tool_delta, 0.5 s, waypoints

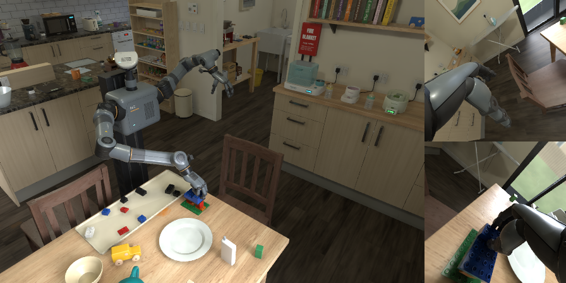R -65 1009 1127, 4 100 0, 81 -3 -59, 25, tips 17 26 123, 25 67 125, 6 67 124, -14 43 57. L 57 673 1669, 1 100 -1, -91 1 42, 96, tips 17 13 122, 29 -106 123, 6 -107 125, -18 -107 121. Base. Camera 1106, 0 52 85, 100 0 0

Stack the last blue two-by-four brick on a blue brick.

R500499500501500500504t500498500i500503500m500503500r500500500 L501497501500500500500 B500500500
